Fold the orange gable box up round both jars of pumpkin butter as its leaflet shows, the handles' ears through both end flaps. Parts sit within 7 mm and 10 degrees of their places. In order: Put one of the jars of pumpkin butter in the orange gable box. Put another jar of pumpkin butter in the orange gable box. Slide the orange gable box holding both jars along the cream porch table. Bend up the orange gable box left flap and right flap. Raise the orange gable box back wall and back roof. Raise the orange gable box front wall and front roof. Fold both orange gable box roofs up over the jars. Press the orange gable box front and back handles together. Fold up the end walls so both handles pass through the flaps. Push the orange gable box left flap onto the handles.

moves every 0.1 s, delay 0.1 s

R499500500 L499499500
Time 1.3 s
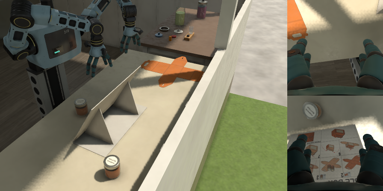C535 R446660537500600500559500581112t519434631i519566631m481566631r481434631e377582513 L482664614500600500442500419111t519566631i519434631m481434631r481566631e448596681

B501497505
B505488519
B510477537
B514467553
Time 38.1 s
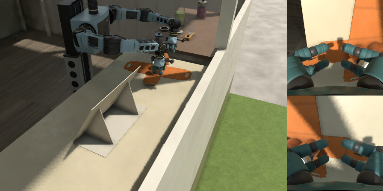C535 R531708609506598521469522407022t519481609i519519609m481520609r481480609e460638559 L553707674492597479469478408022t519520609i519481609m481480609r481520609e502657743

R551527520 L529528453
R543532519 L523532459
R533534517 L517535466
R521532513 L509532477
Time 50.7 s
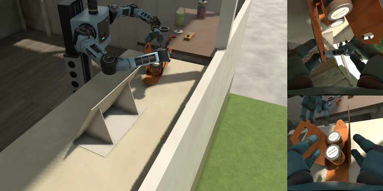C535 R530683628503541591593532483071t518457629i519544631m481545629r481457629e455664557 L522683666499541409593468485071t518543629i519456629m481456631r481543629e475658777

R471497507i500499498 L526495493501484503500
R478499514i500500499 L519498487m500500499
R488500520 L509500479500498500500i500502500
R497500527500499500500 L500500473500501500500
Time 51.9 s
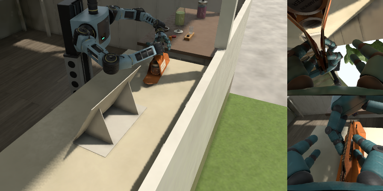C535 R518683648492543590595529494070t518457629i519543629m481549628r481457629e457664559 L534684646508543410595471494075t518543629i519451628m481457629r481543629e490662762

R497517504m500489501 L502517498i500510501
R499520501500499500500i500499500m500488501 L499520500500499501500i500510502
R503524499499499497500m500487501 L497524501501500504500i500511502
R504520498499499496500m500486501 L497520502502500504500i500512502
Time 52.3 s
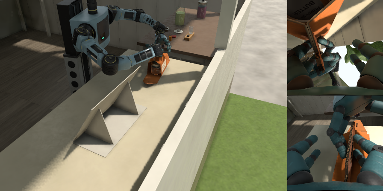C535 R518688649494543590596528493071t518457629i519544629m481549628r481457629e457666559 L533688646507543410596472494074t518543629i519452628m481456629r481543629e491664761

R502512498m500486501 Li500512501
Rm500488501 L498505501501499500500i500510501
L499502501
hold
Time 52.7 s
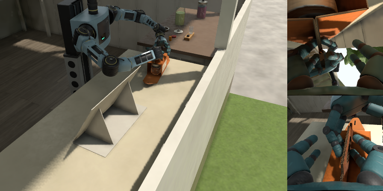C535 R519692648495544590597524494070t518457629i519543629m481541629r481457629e456668560 L533692646505545411597476493067t518543629i519459629m481457629r481543629e490665761

Rm500492500
Rm500493500 Li500506500
R498499499499501501500 L500500501500501499500
R499492494498504499500 L500493505504504503500i500505500
R501484488497508497500m500494499e490484484 L498486511507509507500
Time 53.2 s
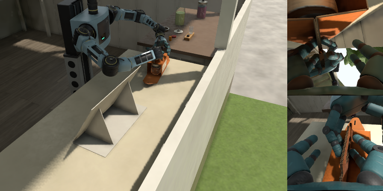C535 R519692648495544590597524494070t518457629i519543629m481541630r481457629e456668560 L533692646505545411597476493067t518543629i519459630m481457629r481543629e490665761

R504481480496512494500e484483479 L497484518510513511500
R506484474496513493500m500498499 L494487523511515513500i500502499
R507487472497513493500m500501500 L493491526511514512500
R506489471497511495500m500502500 L492492525509513511500t500498496i500501492m500504493r500496493
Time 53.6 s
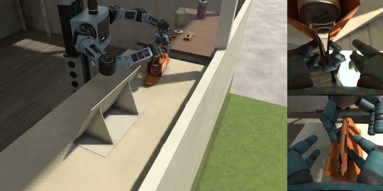C535 R520687643508548587597518481070t518457629i519543629m481536629r481457629e452664554 L532688651489553416597488480064t518543629i519462629m481457629r481543629e492662759

R500491468497510500500m500503500 L494495517506509507500t500495491i500496499m500505491r500495491
R493494464496509507500m500504500 L495498507t500495491i500495501m500505491r500495491
R488499461494511516500m500504500 L496501500t500495493m500506493r500495493
R486502461491515524500t500503496i500495493m500499493r500504493 L497503497t500493494m500507494r500494494
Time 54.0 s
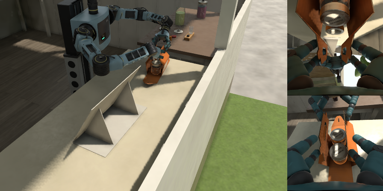C535 R522684632520551584594515469070t518457629i519543629m481540629r481457629e445660548 L530686658475557422595499469062t518538621i519459627m481462621r481538622e494660758

R486506464489519529500t500515484i500485483m500488483r500515483 L498503497t500492494m500507494r500493494
R487509467488522530500t500510494i500493498m500494498r500507498 L498503496t500493494m500507494r500494494
R488512471488524529500t500508498i500487498m500487498r500513498 L498503496t500501501r500495496
R490514473488525528500t500503494i500496494m500496494r500503494 L497503496m500504497r500496497
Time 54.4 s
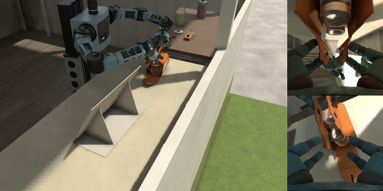C535 R517686619518565574577537448048t519468618i519533619m481533619r481467620e439654544 L529687656474558423595500468056t519530614i519457629m481469614r481530614e494661757

R490515475488526526500t500500494i500500493m500500493r500500493e498485498 L498502497m500503497r500497497
R491516476487527525500t500501493i500503494m500503494r500497494e500486499 L498502497
R491518478487528523500t500500499i500502499m500502499r500499499e502486500 Lm500503498r500497498
R491520479486529522500t500507497i500490496m500490496r500510496e502492501 L498501499m500503498r500497498
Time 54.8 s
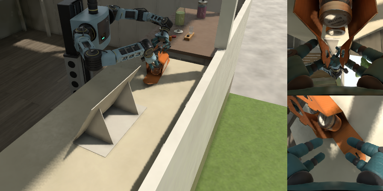C535 R514691610515579559544548424044t519470614i519530616m481530616r481469616e438650542 L529688655474558422595500468059t519533617i519457629m481473611r481526611e494661757

R491522480486531520500t500501500i500499499m500499499r500501499e503493501 L498500499m500504499r500496499
R492524481486532518500t500503498i500495498m500495498r500505498 L499501499m500504499r500496499
R492529481486533517500t500497500i500502499m500502499r500498499 L499501499m500504500r500495500
R492534482486531515500t500498500 L499501499m500505500r500495500
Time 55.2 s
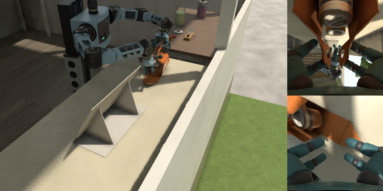C535 R511699602512591541503541409037t519474612i519527614m481527614r481473614e438647543 L528689655474558422595500468059t519533617i519457629m481477609r481523609e494661757

R493542483489523510500i500502499m500502499 Lm500505500r500495500
R494548487493513505500 Lm500505500r500495500
R496546493 Lm500505500r500495500
R498539500500501500500 Lm500505500r500495500
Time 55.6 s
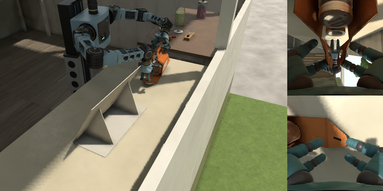C535 R509712596508596525471527408040t519472612i519528612m481528612r481472613e439649543 L528689654474558422595500468059t519533617i519457629m481482609r481518609e494661756

R501524508503500499500 Lm500505500r500495500
R503511514506500498500 Lm500505500r500495500
R505501518509500496500 Lm500506500r500495500
R505498519510500496500 Lm500506500r500494500
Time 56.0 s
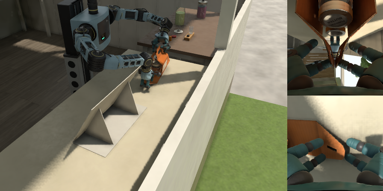C535 R509723598509596527470529409040t519472612i519528612m481528612r481472613e441653544 L528689654474558422595500468059t519533617i519457629m481487610r481512610e494661756

R505497518510500496500 Lt500497499i500507500m500504497r500496497
R505497516509500497500 Lt500490496i500522497m500510491r500490491
R503491512507500498500e501497500 Lt500484493i500534491m500515485r500485485
R502484508505500498500e498494498 Lt500486494i500532490m500516485r500484485
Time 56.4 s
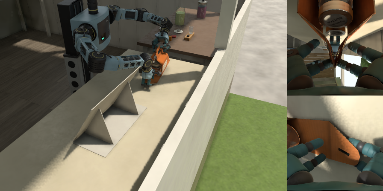C535 R511722604512592538471540413040t519472612i519528612m481528612r481472613e441655544 L528689654474558422595500468048t519529615i519464628m481490609r481510609e494661756

R502472508505500498500 Lt500493497i500519493m500513488r500487488
R502465510505500498500 Lt500499500i500506498
R504460514506500498500 Lt500501501i500499501
R505460518507500498500 Li500499502
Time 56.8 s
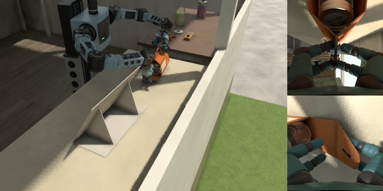C535 R512714607515589543472546416040t519472612i519528612m481528612r481472613e440652544 L528689654474558423595500468008t519516610i519492621m481493607r481507606e495661756

R507461523507500498500
R508463527507500498500
R509468531507500498500 Li500501500
R509472532506500498500 Li500501499
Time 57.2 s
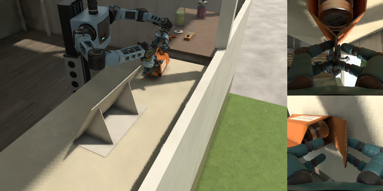C535 R515701614517585550473553419040t519472612i519528612m481528612r481472613e442650545 L528689654474558423595500468010t519517611i519491622m481493607r481507606e495661756

R508479530506500498500
R507485525505500498500
R504491517
hold
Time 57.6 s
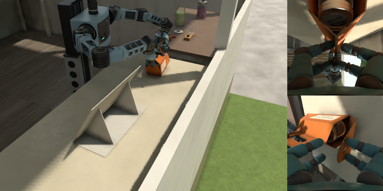C535 R518693624518581555474558423040t519472612i519528612m481528612r481472613e447649547 L528689654474558423595500468009t519517611i519492622m481493607r481507606e495661756

hold
hold
hold
R500500501 L499506501500500502500
R500500502 L499512501500500503500
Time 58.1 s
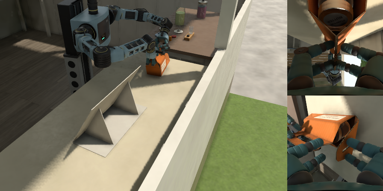C535 R519692626519580557475560424040t519472612i519528612m481528612r481472613e448649548 L528689654474558423595500468009t519517611i519492622m481493607r481507606e495661756

R501499504 L499516501501500504500r500488490
R501499506501500500500 L500516501501500504500m500512490
R502498509 L500514501501500503500i500500501
R503498511502500499500 L500514501501500503500i500499501
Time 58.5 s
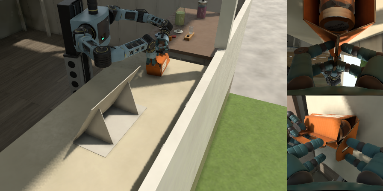C535 R519692627519580557474560424040t519472612i519528612m481528612r481472613e449649549 L528693654472557423595503468008t519517611i519492621m481493606r481507606e495663755

R504498514502500499500e507498505 L499513501m500512489
R505497515503501499500e508498506 L499512501501500502500i500498502
R505497516503501499500
R505497515
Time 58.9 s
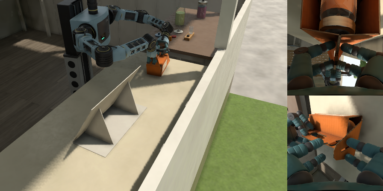C535 R520691631520579559475562426040t519472612i519528612m481528612r481472613e451648550 L528696654470557423595507468008t519517611i519493620m481493607r481507606e495664754

R504498511
R502498506501500499500
hold
hold
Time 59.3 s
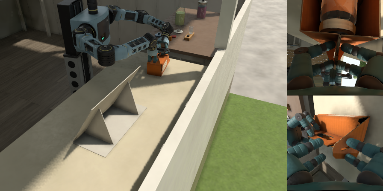C535 R522690635521577560475564427040t519472612i519528612m481528612r481472613e453648552 L528696654470557423595507469008t519517611i519493620m481493607r481507606e495664754

hold
R501500504 L500503501501500501500
R502500506500501500500 L501503501502500503500
R502500506 L500502501
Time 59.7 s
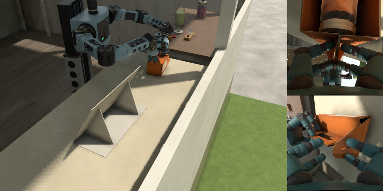C535 R522690635521577561475564427040t519472612i519528612m481528612r481472613e453649552 L528696654470557424595508469008t519517611i519493620m481493607r481507606e495664754

R501500504 L499502502501501502500
R501500504 L497502502
hold
R501500504 L496503501
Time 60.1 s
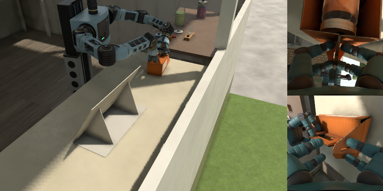C535 R522690636521577560474564427040t519472612i519528612m481528612r481472613e454648552 L528696654468557424594511468008t519517611i519493620m481493607r481507606e496664753

L495503501
L495503501
R499500501
R499500502m500501501
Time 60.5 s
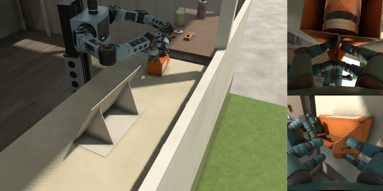C535 R523690637521577560474564428040t519472612i519528612m481528612r481472613e454648553 L527696655468557424594512468008t519517611i519493620m481493607r481507606e495664754

R499500503 L498503500
R500500503 L499503500
R500500504 L500503500
R500501503501500500500 L500502500500500499500
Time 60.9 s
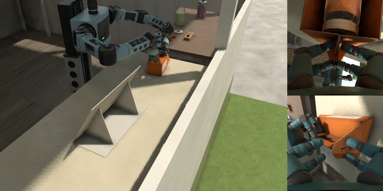C535 R523690637521577560475564427040t519472612i519528612m481528613r481472613e454648553 L527696655467557424594512468008t519517611i519493620m481493607r481507606e495664754

hold
R500500500
hold
hold
R500500502
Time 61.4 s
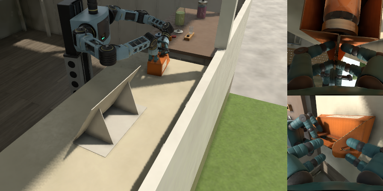C535 R523690638521576561474565428040t519472612i519528612m481529613r481472613e455649553 L528696655468557424594511469008t519517611i519493620m481493607r481507606e495664754

R501501503m500499499
R502502506
R502502507
R501502506
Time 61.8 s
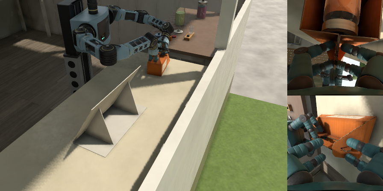C535 R523691639521576561474565428040t519472612i519528612m481528612r481472613e455649554 L528696655468557424594511469008t519517611i519493620m481493607r481507606e495664754

L500502499m500512489
R500500502 Lt500503500i500493500m500505494r500495495
R500500501 L500502500t500507501i500485496m500491502r500509503
L502498506500501499500t500510501i500484493m500481505r500520506
R499500500 L505492515500502496500t500508501i500482493m500480506r500522507
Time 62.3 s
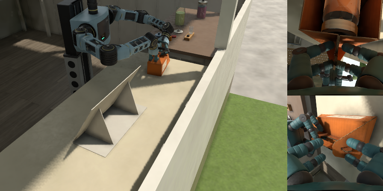C535 R523691639521577561475564428040t519472612i519528612m481528612r481472613e456649554 L528697654468557424594511468015t519520611i519489619m481491607r481508606e495664754

Rm500501501 L510488526501508487500t500506501i500489495r500516504
L512488534502515477500i500494498m500493501r500507501
R499500501 L513492536503522470500t500501500m500498500
L513495535504525468500
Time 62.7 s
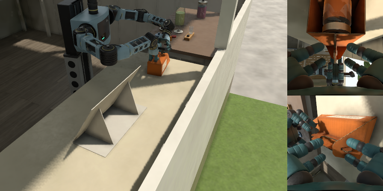C535 R523691639521576561474564428040t519472612i519528612m481528612r481472613e456649554 L531694662470561427592500461039t519528612i519472612m481472613r481528612e494662757

L512500533505528468500
L511503532506529469500
L510507531506530470500
L509509529506531472500
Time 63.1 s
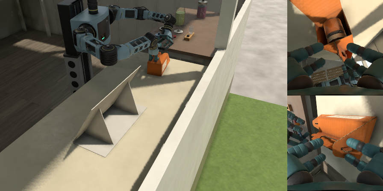C535 R523691639521576561474564428040t519472612i519528612m481528612r481472613e456649554 L535694674475575439571471435040t519528612i519472612m481472612r481528612e493659759

L509512528507532473500
L509514528508533474500
L509517527509534476500
Rm500501501 L508519527509535477500e499495503
